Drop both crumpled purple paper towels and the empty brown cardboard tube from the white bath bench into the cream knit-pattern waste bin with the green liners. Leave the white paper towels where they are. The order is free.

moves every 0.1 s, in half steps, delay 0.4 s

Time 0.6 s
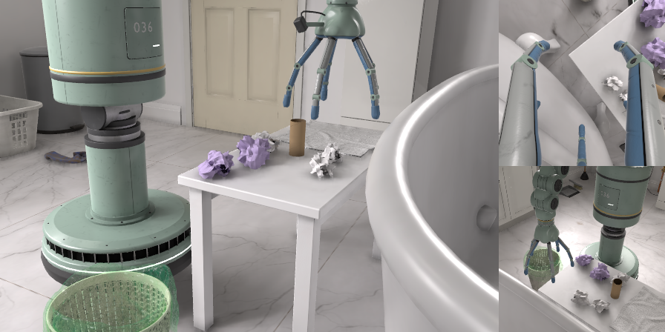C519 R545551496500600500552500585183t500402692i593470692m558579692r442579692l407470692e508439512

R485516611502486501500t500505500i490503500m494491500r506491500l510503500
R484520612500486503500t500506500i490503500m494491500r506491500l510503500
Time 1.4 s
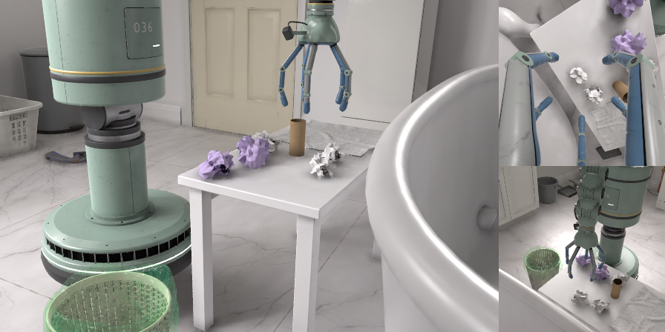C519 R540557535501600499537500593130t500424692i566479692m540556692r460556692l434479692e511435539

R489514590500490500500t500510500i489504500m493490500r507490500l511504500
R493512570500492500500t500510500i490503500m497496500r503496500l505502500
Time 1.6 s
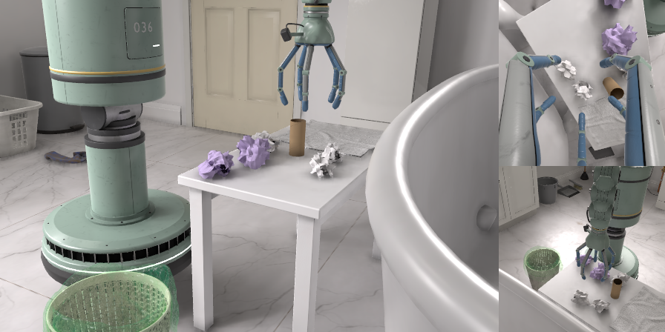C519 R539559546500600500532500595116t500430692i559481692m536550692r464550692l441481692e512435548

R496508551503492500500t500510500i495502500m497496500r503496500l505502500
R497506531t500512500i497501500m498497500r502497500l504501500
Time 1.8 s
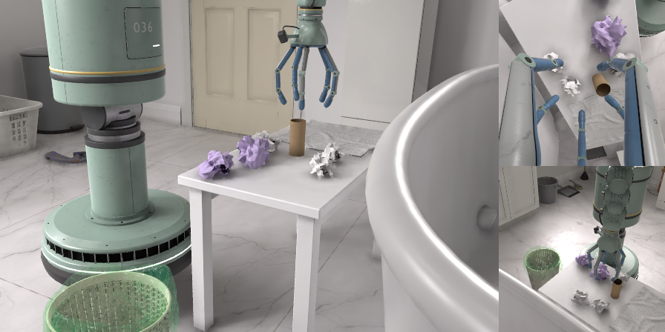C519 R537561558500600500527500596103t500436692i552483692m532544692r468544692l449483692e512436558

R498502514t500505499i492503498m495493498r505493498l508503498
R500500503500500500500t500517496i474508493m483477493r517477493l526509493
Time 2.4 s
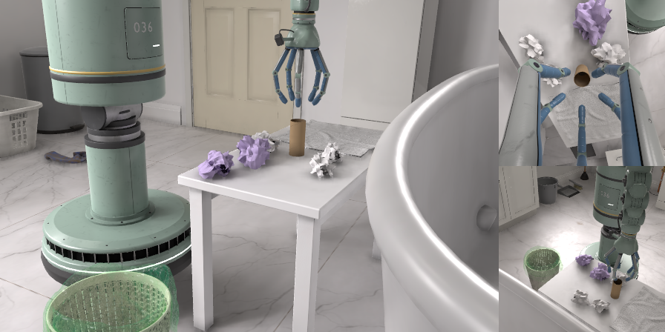C519 R536563572500600500521500598058t500459690i529490689m519526689r481526689l469490689e511438571

R502514491
R502530486
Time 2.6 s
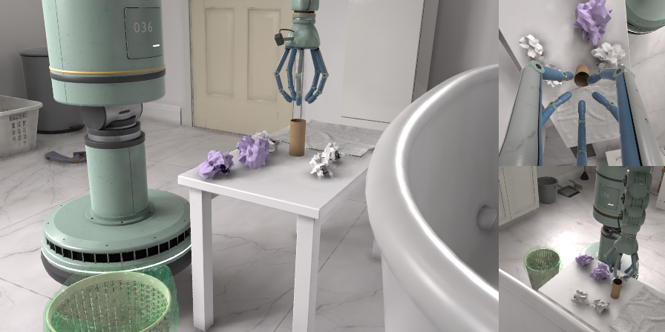C519 R536563572500600500521500598058t500461691i532490690m519527690r481527690l468490690e511438571

R499552489
R500566494t500503500i498501500m499498500r501498500l502501500
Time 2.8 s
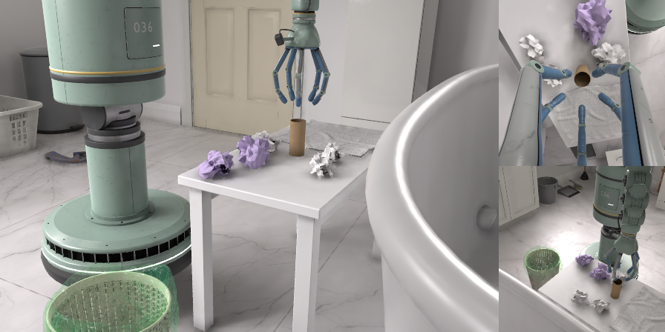C519 R536563572500600500521500598071t500458691i540487691m524534691r476534691l461487691e511438571

R497572500t500505500i496501500m497496500r503496500l504501500
R497564500t500505500i496501500l504501500
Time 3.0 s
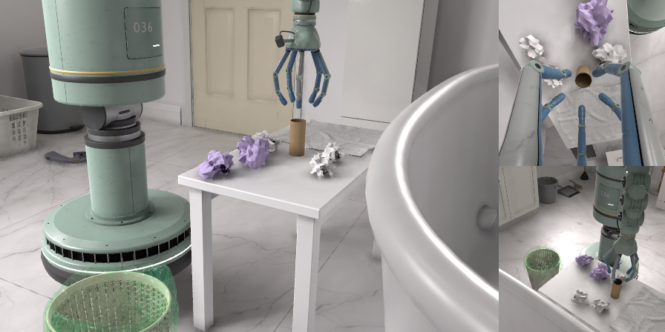C519 R536566571500600500521500598072t500458691i540487691m525534691r475534691l460487691e512441569

R499550502t500505500i496501500m497496500r503496500l504501500
R502532501t500505500i496501500m497496500r503496500l504501500
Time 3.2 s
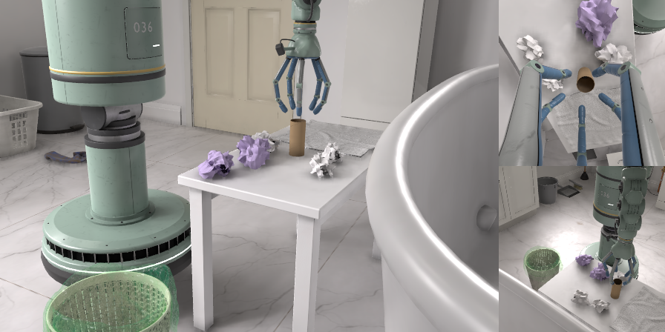C519 R536573570499600500521500598071t500459692i540487691m524534691r476534691l461487691e513447567

R497518500t500505500i496501500l504501500
Rt500505500i496501500m497496500r503496500l504501500
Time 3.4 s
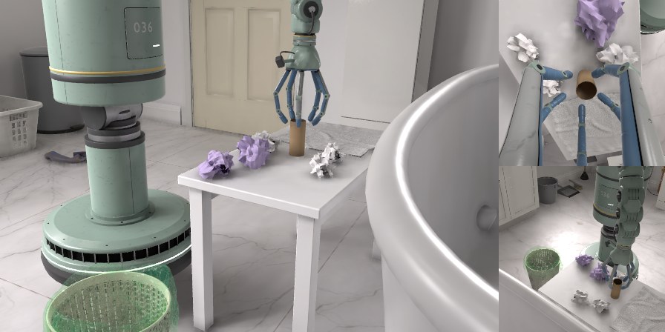C519 R536580570499600500521500598063t500463692i537488691m522531691r478531691l464488691e514454565

R500500500t500505500i496501500l504501500
Rt500505500i496501500m497496500r503497500l504501500
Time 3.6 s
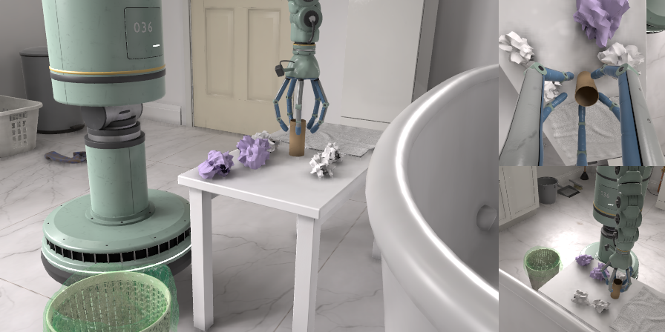C519 R536583570499600500521500598059t500465691i535489691m521529691r479529691l465489691e515456565

Rt500505500i496501500m497497500r502497500l504501500
Rt500505500i496501500m497497500r502497500l504501500
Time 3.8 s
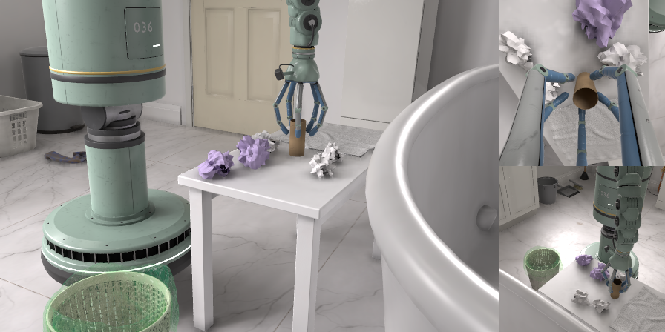C519 R536584570500600500521500598051t500469691i532490691m519526691r481526691l469490691e515458565

Rt500501500i496501500m500501500r502497500l504501500
Rt500499500i501500500r502497500l504501500
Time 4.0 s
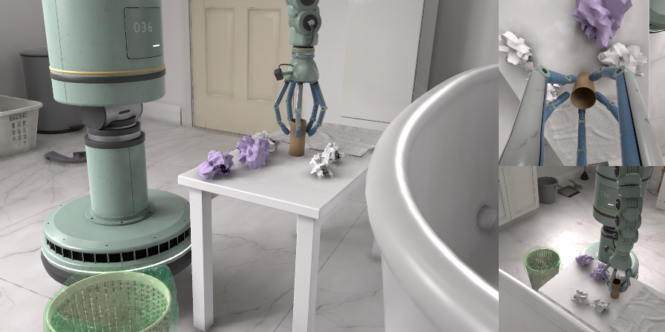C519 R536584570500600500521500598045t500473691i529490691m517524691r483524691l471491691e515458565

Ri501500500r502497501l504501501
Rr503496500l504501500
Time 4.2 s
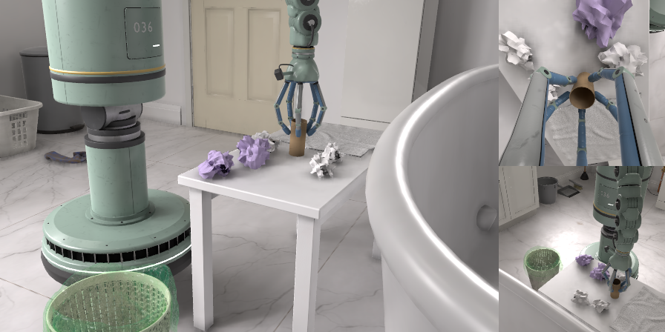C519 R536584570500600500521500598042t500475692i528491691m517523691r484522691l473491691e515458565

Rr500501500l505502500
R500498500l505502500
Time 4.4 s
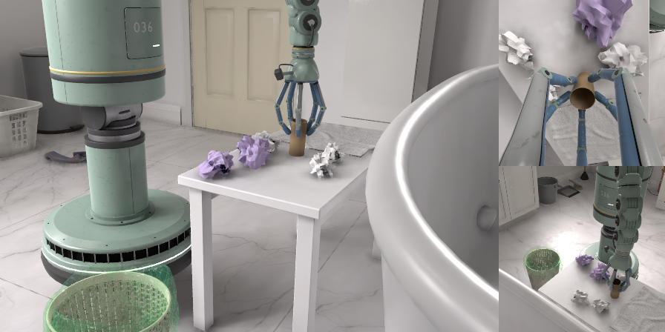C519 R536584570500600500521500598042t500474692i528491692m517524692r485521691l476492691e515458565

R500484500t500505498i494502498m497496498r504495498l505502498
R500466500t500509497i488504497m493490497r508489496l510503496
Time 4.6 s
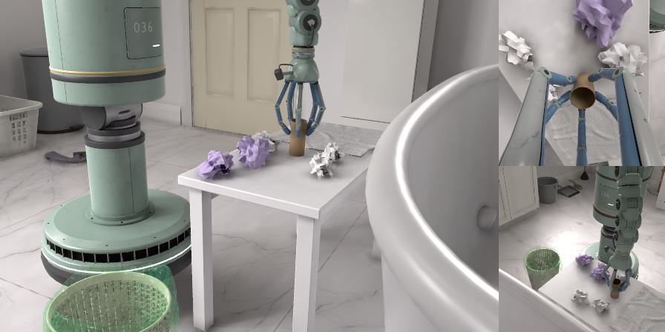C519 R536584570500600500521500598041t500474692i529491692m517524691r486520692l478493692e515458565

R500440500t500510497i485505496m491488496r509487495l513504495
R501420498t500508498i487504496m492490497r507490496l511504496
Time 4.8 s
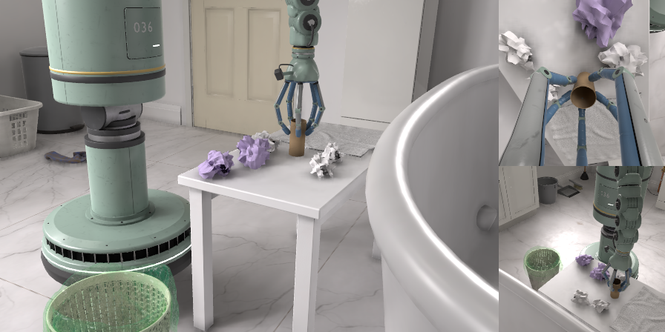C519 R536584570500600500521500598041t500474692i529490692m518524691r486520692l479493692e515458565

R501416498t500508497i485505495m492489496r508489495l512504495
R497428500t500509497i484505495m491487496r509487495l514504495
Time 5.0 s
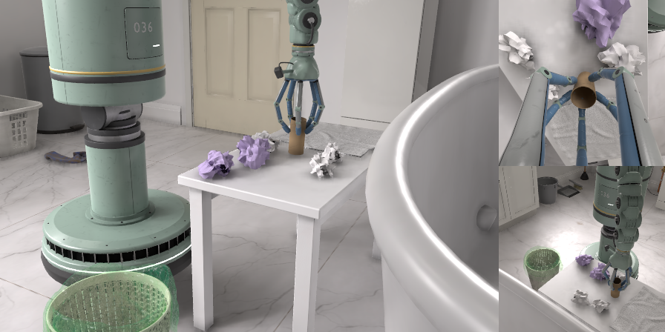C519 R536581570500600500521500598038t500476691i529491691m517523691r487518691l481494691e514454566

R496456502i483506495m490486495r510487495
Rt500509497
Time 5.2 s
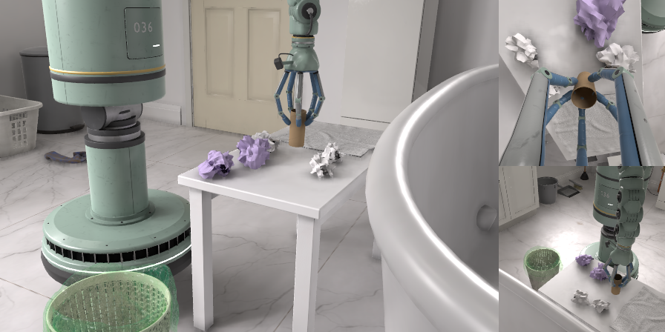C519 R536573570501600500521500598036t500477691i528491691m517523691r487518691l481494691e512447567

hold
hold
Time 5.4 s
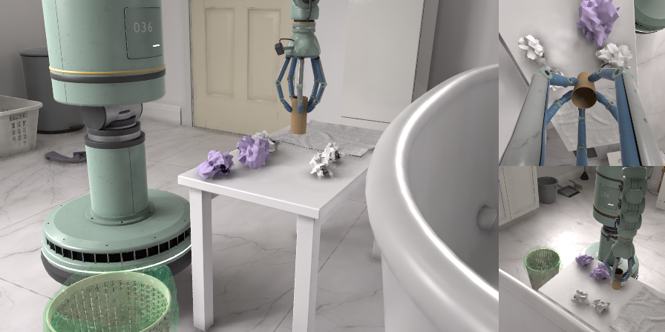C519 R536565570501600500521500598036t500478691i528491691m517523691r487517691l481494691e510440569

hold
R487500476500508500500
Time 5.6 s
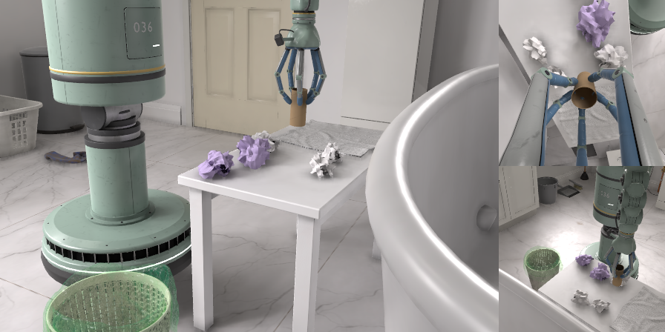C519 R536563570501600500521500598036t500478691i528491691m517523691r487517691l481494691e510438569

R469500450500516500500
R452498426500522500500e493484468
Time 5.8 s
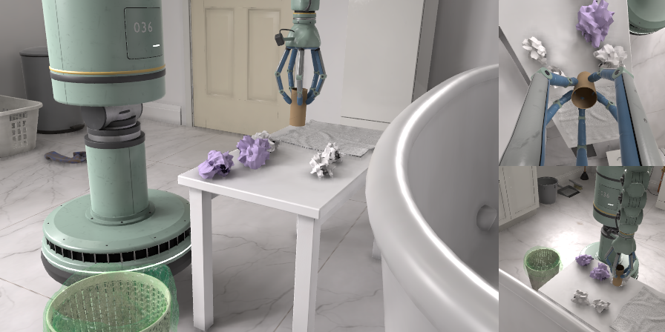C519 R536563570500600500521500598036t500478691i528491691m517523691r487517691l481494691e510438569

R442500414500528500500
R440498407499530502500
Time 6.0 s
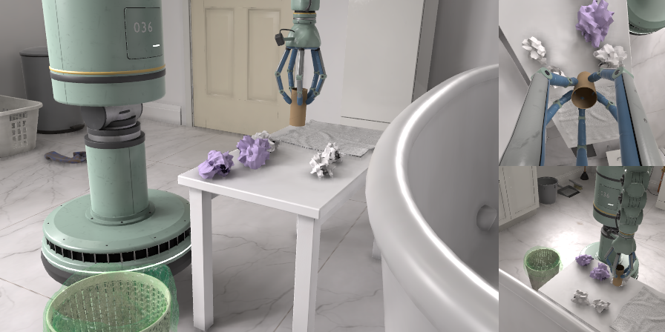C519 R535563569500600500523500597036t500478691i528491691m517523691r487517691l481494691e510438568

R436498405497530503500
R436500405497530503500
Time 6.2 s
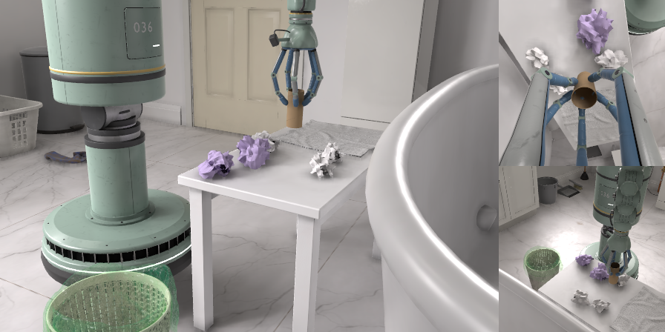C519 R530563561500600501530499595036t500478691i528491691m517523691r487517691l481494691e509436565

R435500406499530502500
R434500408497530500500
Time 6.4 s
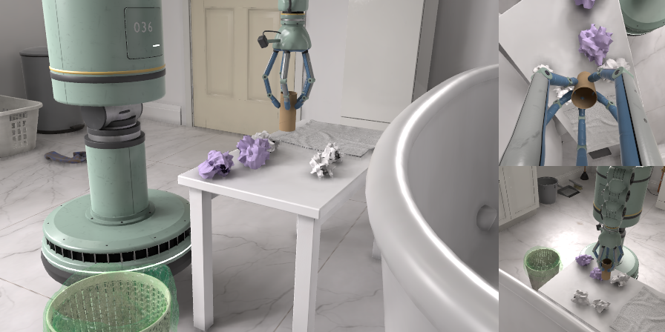C519 R524563552501600501541498591036t500478691i528491691m517523691r487517691l481494691e508435558

R437498407496530502500
R435498406497530503500
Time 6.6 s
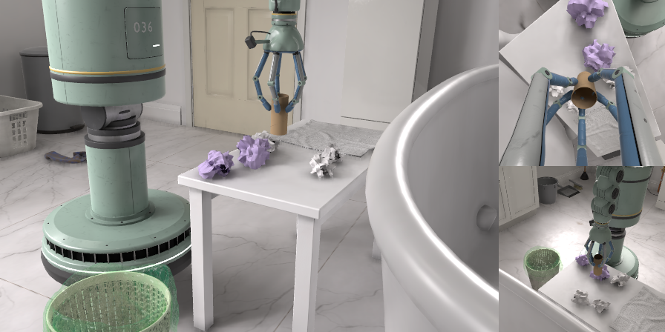C519 R520563544501600501548499588036t500478691i528491691m517523691r487517691l481494691e508434554

R438498403499532502500
R436500405499532502500
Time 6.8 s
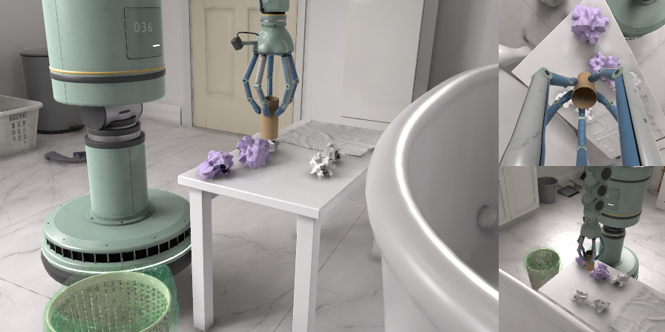C519 R511563532501600502559498580036t500478691i528491691m517523691r487517691l481494691e504432538

R437500407496530502500
R431500411496530502500
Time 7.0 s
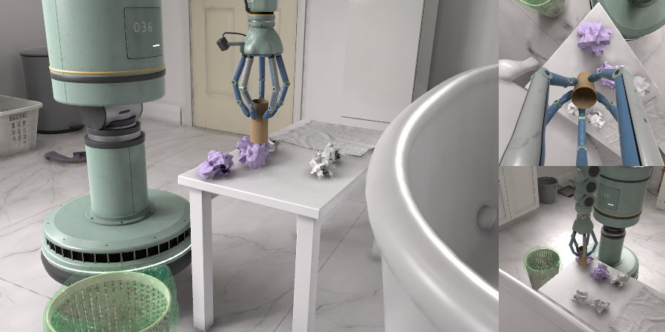C519 R506563525501600501566499575036t500478691i528491691m517523691r487517691l481494691e502432533

R426500417499530502500r511487494
R421502420499530502500
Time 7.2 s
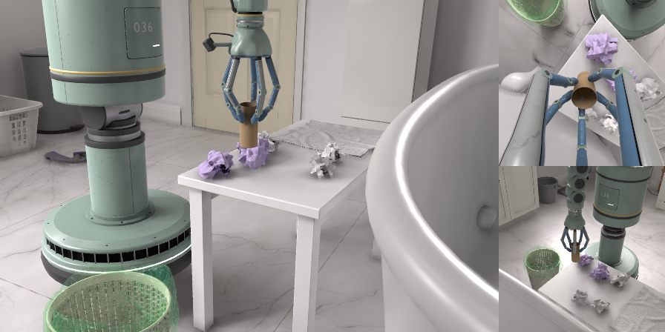C519 R498563512501600502576498565036t500478691i528491691m517523691r487517691l481494691e494432517

R418504423499530502500
R414510428499530502500
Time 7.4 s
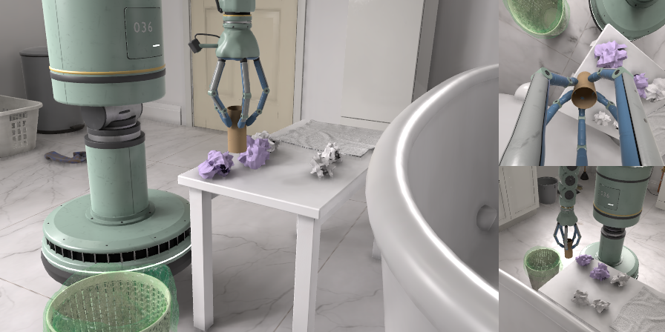C519 R491563503501600500582499557036t500478691i528491691m517523691r487517691l481494691e488432509

R412516434499530502500
R411524438499530502500
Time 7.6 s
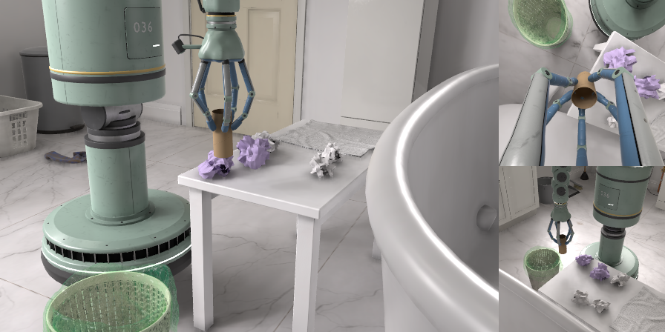C519 R483563495501600501588499547036t500478691i528491691m517523691r487517691l481494691e480432501

R411530438499528502500
R415540439499528502500
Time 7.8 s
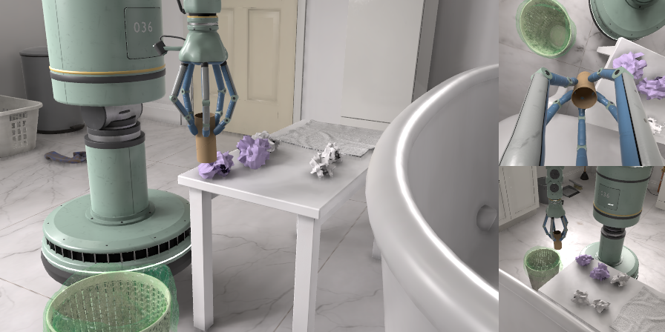C519 R474564487501600501593499537036t500478691i528491691m517523691r487517691l481494691e472433493

R418550442499528502500
R423562446497524500500
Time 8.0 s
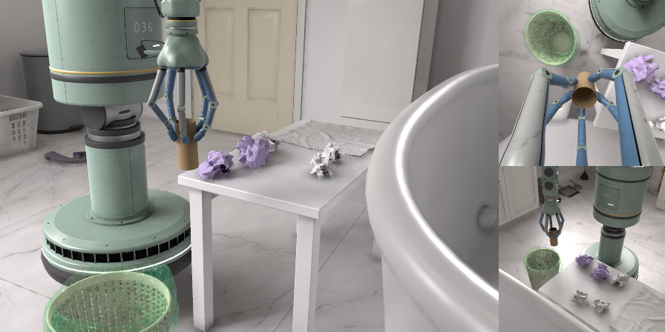C519 R464566480500600501596499527036t500478691i528491691m517523691r487517691l481494691e464435486

R431572452498522499500
R444582455498520499500i483507494m490485494r511487494l512504496
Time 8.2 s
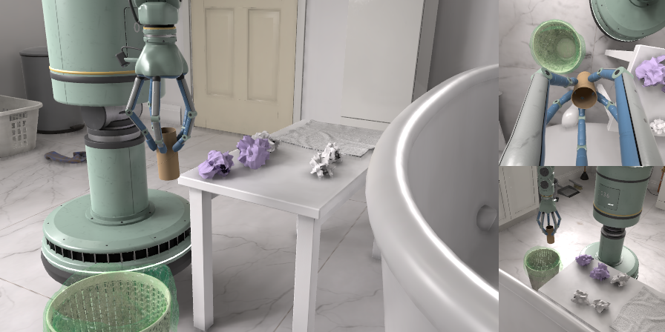C519 R455570474500600501599500517036t500478691i528491691m517523691r487517691l481494691e455439481

R454594461497516497500
R465602468497514497500
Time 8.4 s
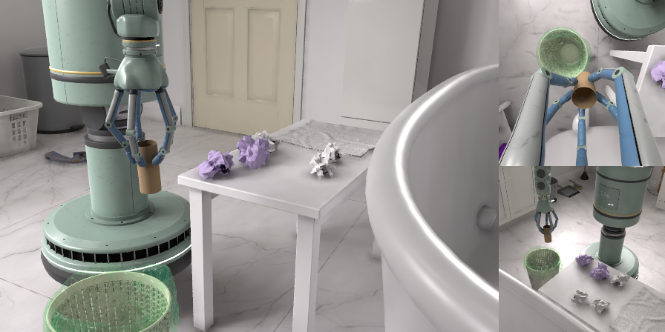C519 R447576469500600501600500508036t500478691i528491691m517523691r487517691l481494691e448446477

R470604477496510499500i484506495m490486495r511487494
R478600486497506500500i484506495r511487494
